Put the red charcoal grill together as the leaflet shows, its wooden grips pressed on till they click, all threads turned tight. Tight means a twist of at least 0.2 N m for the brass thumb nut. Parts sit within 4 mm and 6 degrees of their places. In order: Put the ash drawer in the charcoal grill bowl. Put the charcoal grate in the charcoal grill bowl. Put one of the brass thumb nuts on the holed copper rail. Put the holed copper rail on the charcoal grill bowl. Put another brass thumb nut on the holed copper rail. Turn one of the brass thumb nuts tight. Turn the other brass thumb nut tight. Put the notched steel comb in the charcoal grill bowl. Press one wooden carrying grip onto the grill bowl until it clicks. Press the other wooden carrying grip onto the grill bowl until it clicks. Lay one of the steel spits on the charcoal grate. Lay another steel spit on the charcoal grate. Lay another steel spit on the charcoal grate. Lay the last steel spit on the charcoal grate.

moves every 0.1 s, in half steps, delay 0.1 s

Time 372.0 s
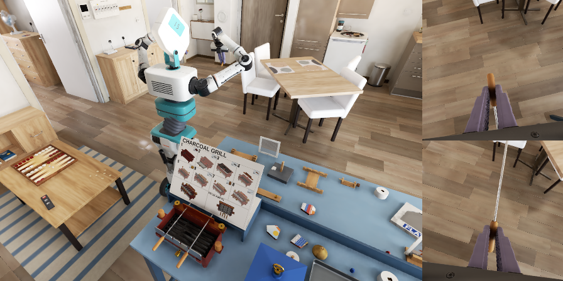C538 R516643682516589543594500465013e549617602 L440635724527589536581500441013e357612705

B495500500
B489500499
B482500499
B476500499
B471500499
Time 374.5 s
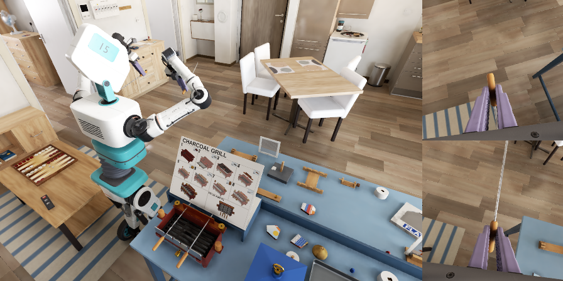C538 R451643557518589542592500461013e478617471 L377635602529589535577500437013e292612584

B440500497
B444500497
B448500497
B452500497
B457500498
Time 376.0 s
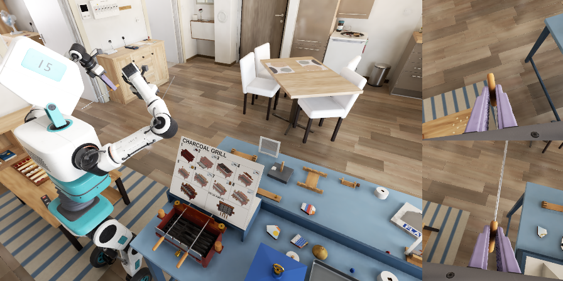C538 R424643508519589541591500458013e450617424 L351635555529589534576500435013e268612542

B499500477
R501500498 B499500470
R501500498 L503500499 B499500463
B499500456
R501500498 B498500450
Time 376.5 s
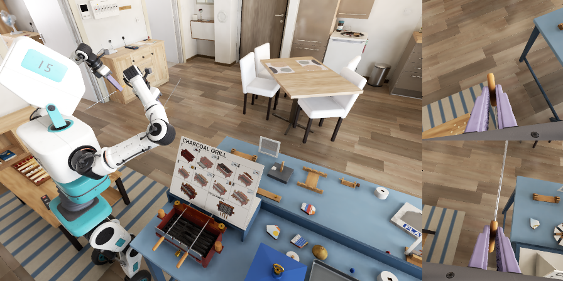C538 R432643495524589539586500448013e448617407 L365635550533589531568500427013e282612548

B498500445
B498500440
B498500435
R501500498 L501500498 B498501431
B499501427
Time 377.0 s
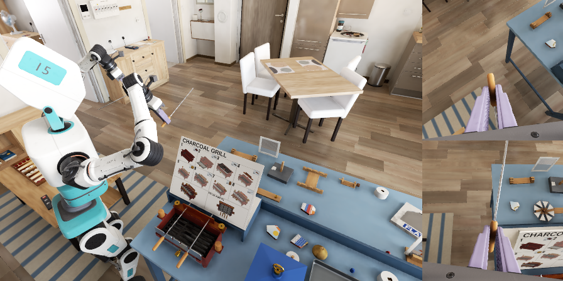C538 R442644471531589533573500432013e441617384 L388635539538589523552500414013e304612553

B499500424
B498500422
B498500420
B498500419
B498500418
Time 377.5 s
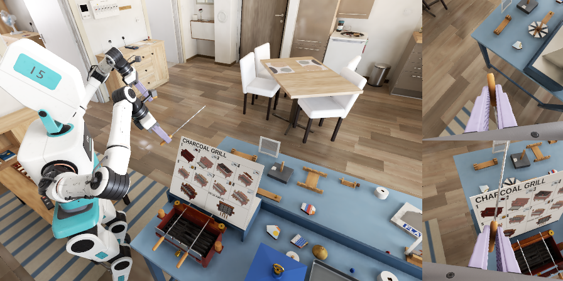C538 R448644433540589523550500413013e421617351 L416635514543589511524500403013e340612552

B498500419
B498500420
B498500421
B498500424
B498500427
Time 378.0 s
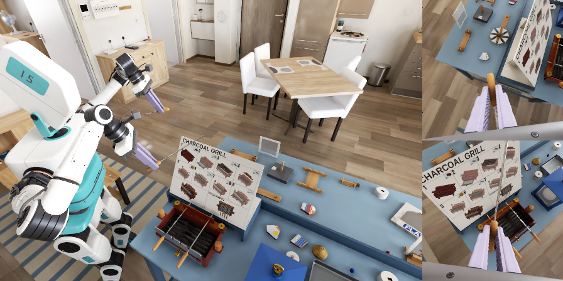C538 R442644394545589510521500402013e391617323 L437635480545589497493500400013e377612540

B498500430
B498500434
B498500439
B499500444
B499500450
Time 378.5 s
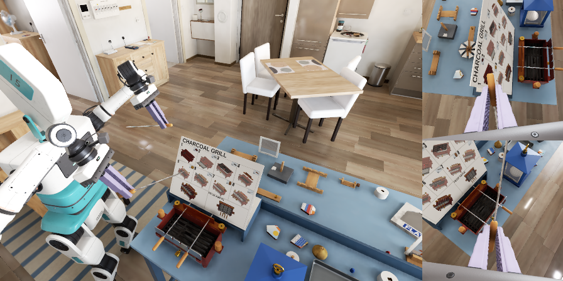C538 R425644361546589496492500400013e354617307 L445635445542589484465500406013e406612518

R502500501 B499500456
L501500503 B499500463
B499500469
B499500476
B499500483
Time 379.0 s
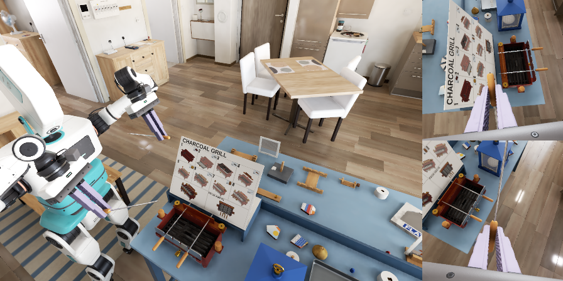C538 R414644347545589490478500402013e339617304 L446635428540589479452500412013e416612507

R501500503 L499500502 B500500491
hold
hold
hold
L500498500
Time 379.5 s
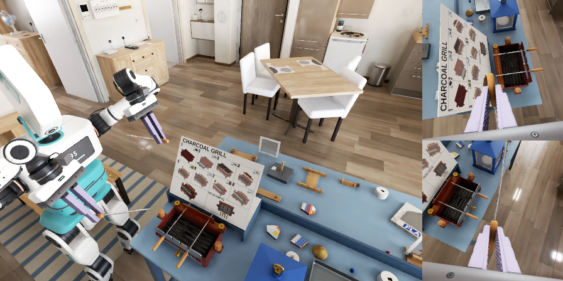C538 R412644344544589488475500403013e335617304 L445635424539589477449500414013e418612504

hold
hold
R494520487500504500500 L500512486501508498500
R488540471500508500500 L499528468504518498500
R485560457500510500500 L498540451507526497500
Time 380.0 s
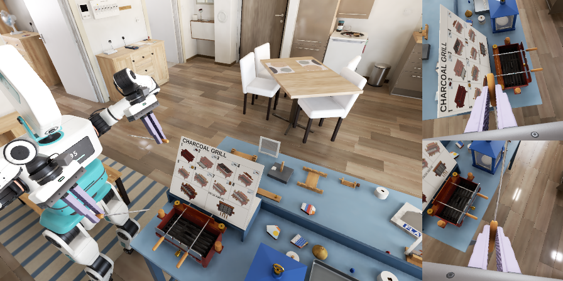C538 R411645343544589488474500404013e334618303 L445636423539589476447500415013e419612504

R480574449502514501500 L499546442507532497500
R479576448502514501500 L498552440507534497500
R479572451500514500500 L498552440505534496500
R484558459499512502500 L500550441505534496500
R490538472500508500500 L497550441505536496500
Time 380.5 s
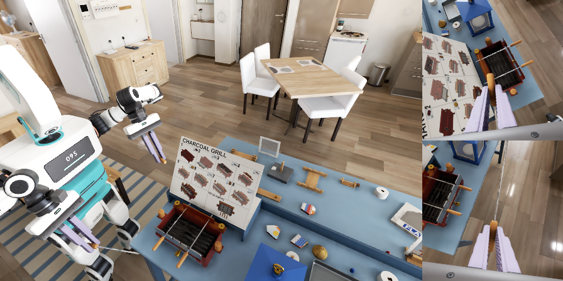C538 R406664330542589483462500408013e323630296 L445649407534590471425507435013e424618496

R494520487 L497552441505534496500
L499550442507534497500
R500500500 L499550442507534497500
L497550441505534496500
L497550441505534496500
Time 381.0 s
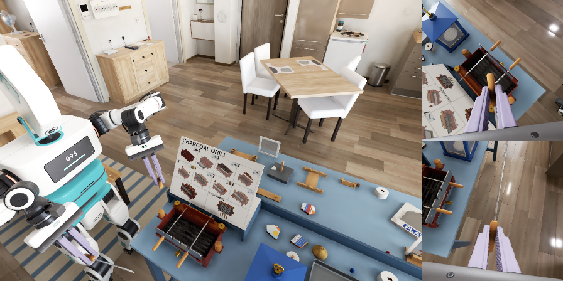C538 R404670326541589482459500409013e320633294 L445663391526591467408513464013e428624485

L497550441505534496500
L497552441505534496500
L499550442505534496500
L499550442506534494500
L497552441506534494500
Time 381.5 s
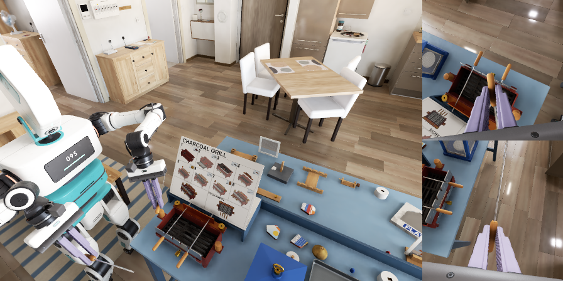C538 R405670326541589482459500409013e320633294 L444678374518592465402518497013e429632471

L497550441507534497500
L499550442507534497500
L498552444505534496500
L498552444503534495500
L498552444506532494500
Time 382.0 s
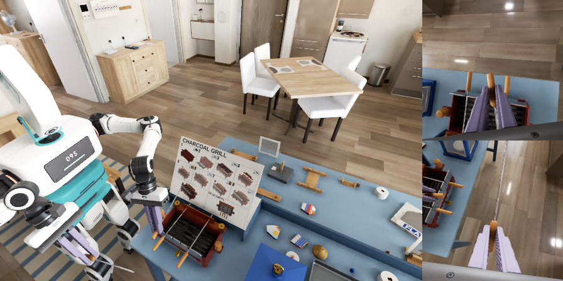C538 R405670326541589482459500409013e320633294 L444692358509594467407520531013e426639454

L499554450506530494500
L499552468502518497500
L500544488501506498500
L501524498
L500508500
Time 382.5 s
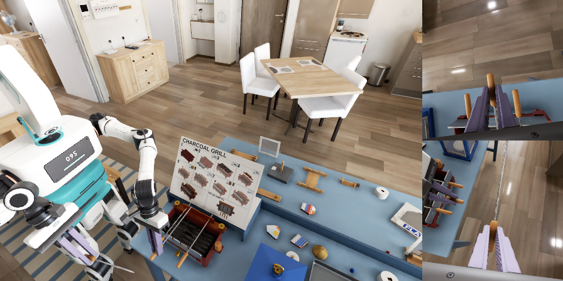C538 R405670326541589482459500409013e320633294 L443707348505595469416521550013e421646441

hold
hold
hold
hold
L502502501493500503500
L502504501488500507500
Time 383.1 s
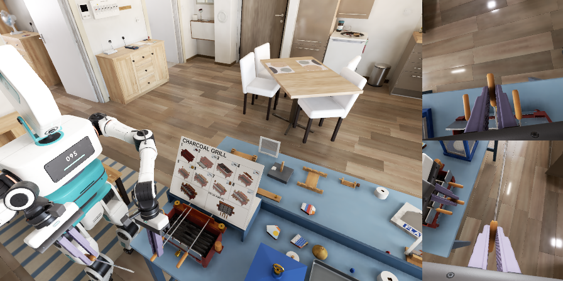C538 R404670326541589482459500409013e320633294 L443708347505595469416521550013e421647441

L501512503487502509500
L501516506488502507500
L503514507
L505510508
L504504505
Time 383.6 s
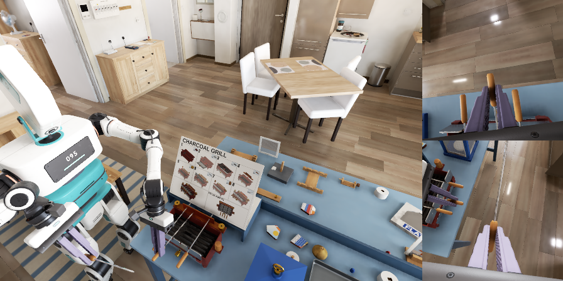C538 R405670326541589482459500409013e320633294 L444711349500592460415521549013e424651448

hold
hold
L501500503
L503500507500498500500
L505500508
L505502508
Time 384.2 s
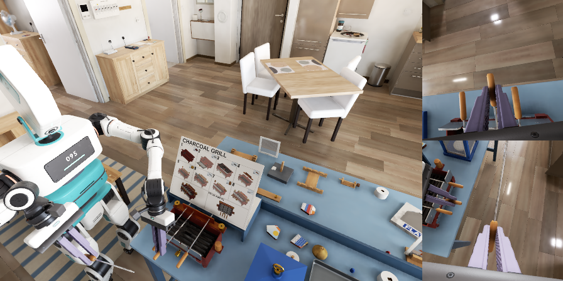C538 R405670326541589482459500409013e320633294 L445711350500592460415521548013e425652449

L506502509
L505500510
L503500507
hold
hold
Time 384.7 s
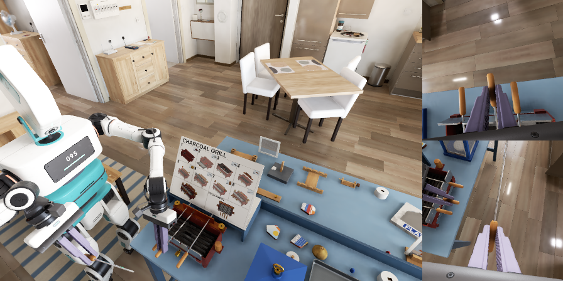C538 R405670326541589482459500409013e320633294 L446712352500592460415521548013e426652451

hold
hold
L509502515
L517504530
L515510524504500498500
L507514512508500495500
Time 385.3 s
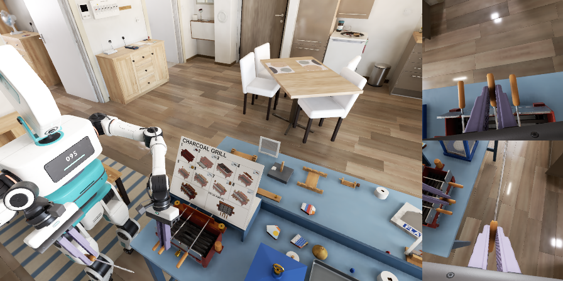C538 R405670326541589482459500409013e320633294 L448712356500592460415521548013e427652454

L501516503510500495500
L500516500508500495500
L500516500508500495500
L502514501508500495500
hold
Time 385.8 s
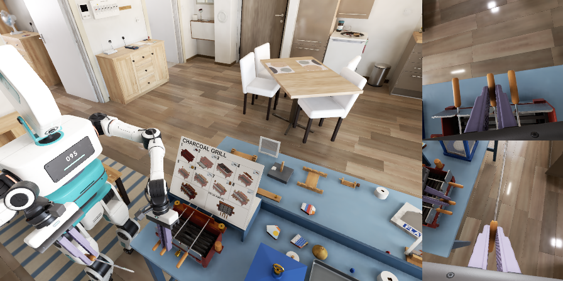C538 R405670326541589482459500409013e320633294 L449717357504595468416521550013e426652451

hold
hold
L500500500500500500513
hold
hold
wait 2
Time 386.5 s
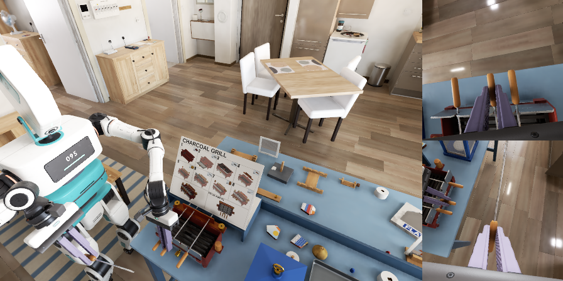C538 R405670326541589482459500409013e320633294 L449717357505595469416521550026e425652450

hold
L499498502
L498484506
L498466511
L498450511
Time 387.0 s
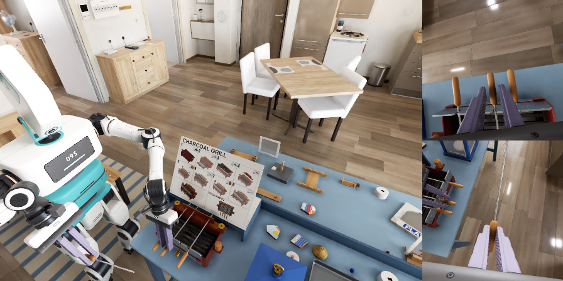C538 R405670326541589482459500409013e320633294 L449714358505595469416521550026e426650452

L499442509
L500450504
L499464502
L500482500
hold
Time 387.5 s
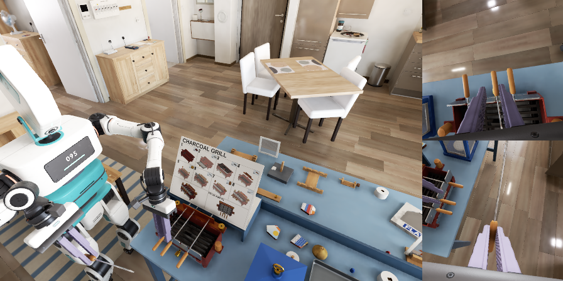C538 R404670326541589482459500409013e320633294 L448702359505595469416521550026e426645453

L500500500
hold
R502500501
R511506505496492502500 L500498512497492501500
R522514507494482506500 L498494525496482502500
R530520512493474507500 L500492540495472504500
R536524514492470509500e531496508 L499490547495466504500
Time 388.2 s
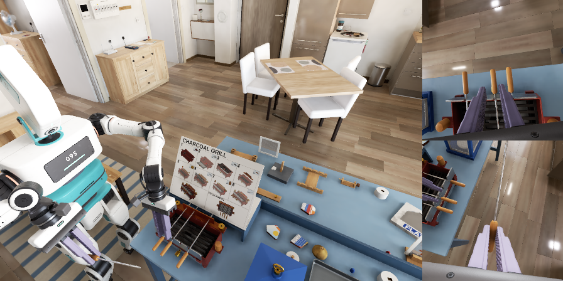C538 R407671327541590482465497406013e323633295 L448702362506594468413521544026e428644457

R541528514492468509500 L496490550492466505500
R541526514492468509500 L496490550492466505500e510488566
R540526516492466509500 L498490551494466506500
R540526516490466508500 L496490550494466506500
R541528514490468508500 L496490550495464504500
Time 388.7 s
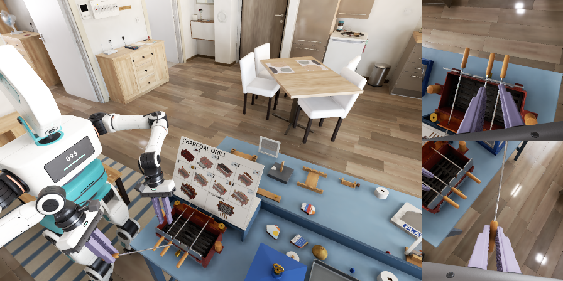C538 R418679331536592487496488401013e333633297 L448699376514593465403519512026e431642474

R541526514491468511500 L498490551495464504500
R539526513491468511500 L498490551494466506500
R539526513492468509500 L498492551494466506500
R539526513492466509500 L496490550492464505500
R538526515490466508500 L496490550493464503500
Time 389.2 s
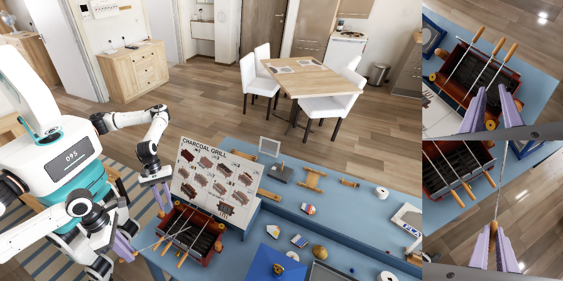C538 R430687335530595490532480407013e347635304 L447696391523591465405515474026e430640491

R540526516490468508500 L497490553495466504500
R541526514492468509500 L497490553494466506500
R539526513492466509500 L498490551494464506500
R539526513490466508500 L498490551495464504500
R540526511490468508500 L498490551493466503500
